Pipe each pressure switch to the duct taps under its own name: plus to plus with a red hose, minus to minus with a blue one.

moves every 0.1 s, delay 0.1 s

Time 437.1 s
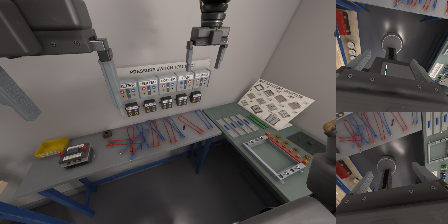C539 R532536359500600500597500525110e560477302 L463528285500600500597500525110e412467243 E486539

hold
B500500497
B500500490
B500500479
R502500500 B500500468
B500500459
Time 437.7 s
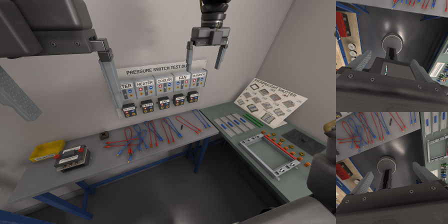C539 R532536359500600500597500525110e560477303 L463528285500600500597500525110e412467242 E486539

R503500500 B500500450
L502500500 B500500442
B500500434
R501500499 B500500428
B500500423
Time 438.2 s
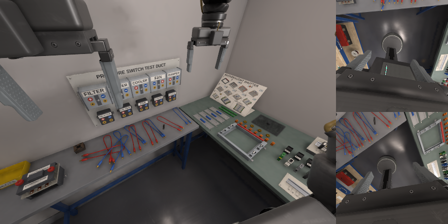C539 R533536359500600500597500525110e558477303 L463528285500600500597500525110e411467241 E486539

B500500420
B500500418
L501499500 B500500418
R500499499 B500500419
B500500419
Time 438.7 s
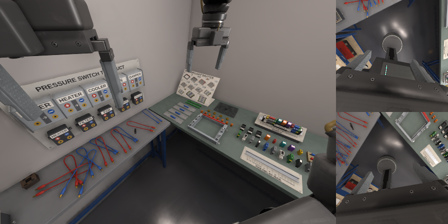C539 R533536359500600500597500525110e558477304 L463528285500600500597500525110e411467240 E486539

L500500499 B500500424
B500500428
B500500433
B500500440
L499500499 B500500449
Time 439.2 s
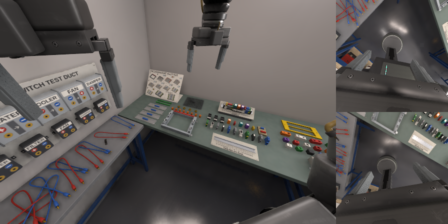C539 R533536359500600500597500525110e559477303 L463528285500600500597500525110e411467241 E486539

B500500458
R498500500 B500500467
B500500478
R498500500 B500500488
R497500500 L498500499 B503500496
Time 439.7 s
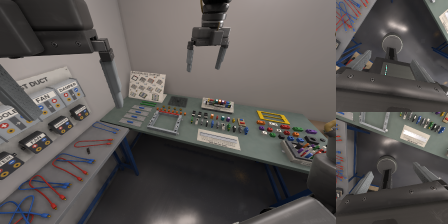C539 R533536359500600500597500525110e560477302 L463528285500600500597500525110e412467243 E486539

B512500500
B525500501
R499501504 B538500501
B549500501
B557500500
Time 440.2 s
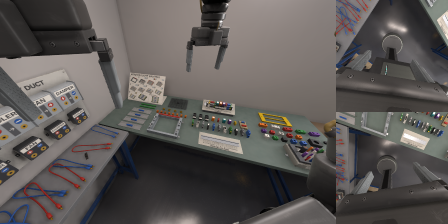C539 R532535359500600501597500525110e561477301 L463528285500600501597500525110e412467242 E486539

B562500500
B564500500
B564500500
B562500500
B554500500
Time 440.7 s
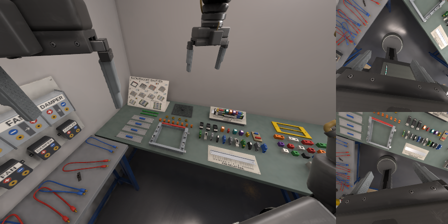C539 R532536359500600500597500525110e561477299 L463528285500600500597500525110e413467240 E486539

B546500500
B535500500
R501498495 B522500500
B510500501
B502500505
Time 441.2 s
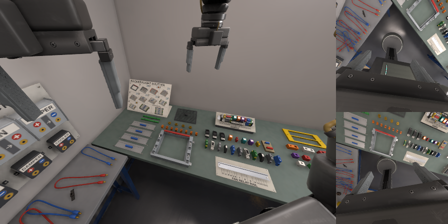C539 R532537359500600499597500525110e561477300 L463528285500600499597500525110e412467241 E486539

B499500513
B499500523
R498501502 B500500533
L497501503 B500500543
R497501502 B500500551
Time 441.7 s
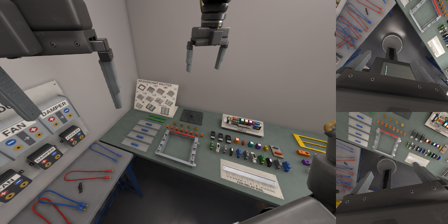C539 R532536359500600500597500525110e561477301 L463528285500600500597500525110e412467245 E486539

R498499499 L498500499 B500500558
B500500564
R499498498 B500500571
B500500575
B500500580
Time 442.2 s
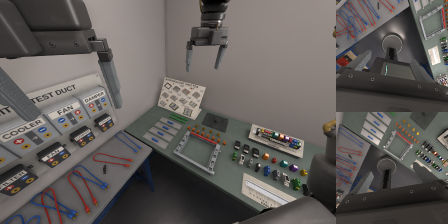C539 R532536359500600500597500525110e562477301 L463528285500600500597500525110e412467246 E486539

B500500582
R499500499 L499500499 B500500584
B500500583
B500500582
B500500580
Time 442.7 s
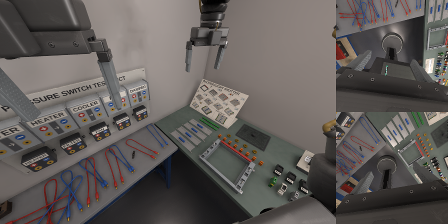C539 R532536359500600500597500525110e562477300 L463528285500600500597500525110e412467246 E486539

B500500577
B500500573
B500500566
B500500561
B500500554
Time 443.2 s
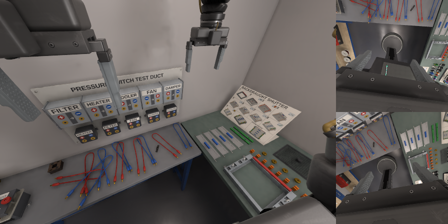C539 R532536359500600500597500525110e562477300 L463528285500600500597500525110e412467245 E486539

R502500499 B500500544
B500500536
B500500526
L502499501 B500500517
R502500500 L502500501
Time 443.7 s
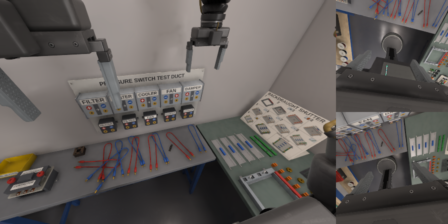C539 R532536359500600500597500525110e561477302 L463528285500600500597500525110e412467244 E486539

hold
L501500500
hold
hold
hold
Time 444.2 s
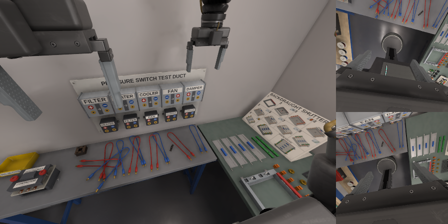C539 R532536359500600500597500525110e560477302 L463528285500600500597500525110e412467243 E486539

E501501
E516508
E543521
E568534
E577538
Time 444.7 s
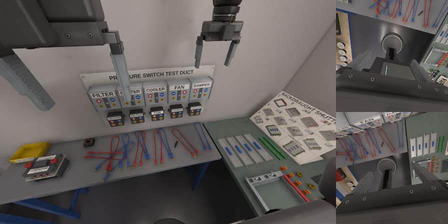C542 R544535356500600500599500516110e567476296 L468527289500600500599500516110e414466252 E491541

E562531
hold
hold
hold
hold
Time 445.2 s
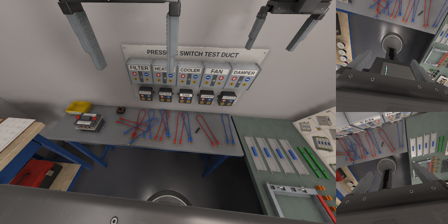C549 R575532341500600500600500490110e582473278 L485524296500600500600500490110e422464274 E506549

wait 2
R500501500500499500460 L500501501500500500460
R500507499500497500460 L500506505499497500460e499501503
R501516498499493500460e511501497 L500512512498494499460e498503508
R502529496498487499500e517504498 L501522522497488499460e496509521
R502541495497481499500e523509503 L501531531496483498460
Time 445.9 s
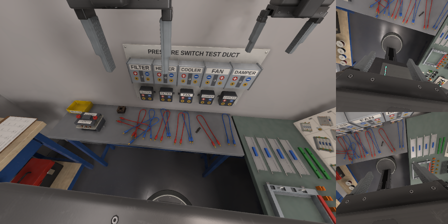C549 R576535341500600499600500495110e585474278 L485526298500600499600500494081e422464276 E506549

R503555495495473499460e530518511 L499544539494477498465
R504565494494467500460 L497554545492472499500
R503570494493462501460 L496560546491468500500
R502569493493460502467e522533526 L495562542491466501500
R502566492492459502500e516536529 L493562536492464502500
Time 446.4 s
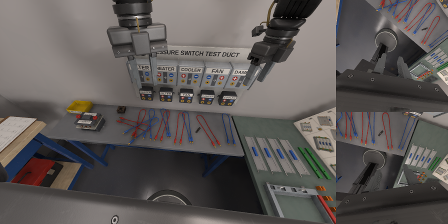C549 R577564337503600491590501543051e598483283 L484549317505599488593500536032e420478299 E506549

R502564492492457503500e513538530 L490564532491462503500
R502560494491456504500e507537529 L489564528491461504500
R502559495491455506500e506541529 L488566525490460506500
R502556496490454507500e501538526 L488565521490460508500
R502553496490453509500e499540525 L488564517490459509500
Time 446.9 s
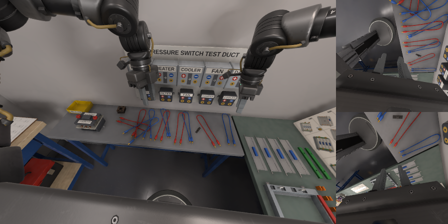C549 R578596334508598481536515592032e603502299 L480582333510597476551515585032e417502320 E506549

R502550496489452510500e495538523 L488563512490457511500
R501548497489452511500e495539521 L488561510490456513500
R501545498489452513500e491535519 L488559508489456515500
R501543498489452514500e492536517 L489557507489456517500
R501541499489452515500e489533515 L492553506490456519500
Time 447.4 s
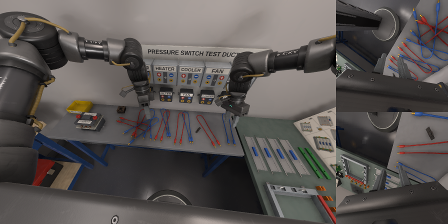C549 R579622333511595470453532582032e601521310 L474614340512593466476536590032e415527331 E506549

R501539498489452516500e490534513 L493550505491455521500
R501537498489453518500e488534512 L494547503492455523500
R500535499489454518500e487532510 L495543502492456524500e521531506
R500532500489455519500e487531509 L497540502493457525500e525528504
R501530500490460518500e487528507 L498536502494462524500e527527502
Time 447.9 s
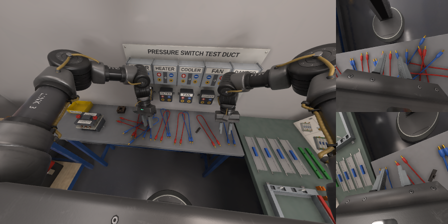C549 R579641332513591461403519513032e595539317 L470640342507590458410524536032e422548335 E506549

R501531500493473512500e488528506 L499535501497474517500
R500532499497487506500e494531504 L500534500499487509500
R499527499e498528501 L500528499
R500517499e499515500 L500518500
R500508500e499507500 L500509500
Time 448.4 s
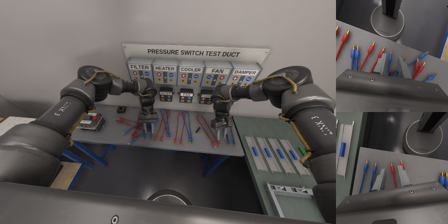C549 R579657332513589456404500472032e590554319 L469657342502589454400500497032e432561336 E506549

R500503499e500502500
L500500500500500500500
R500500500
hold
L500500500
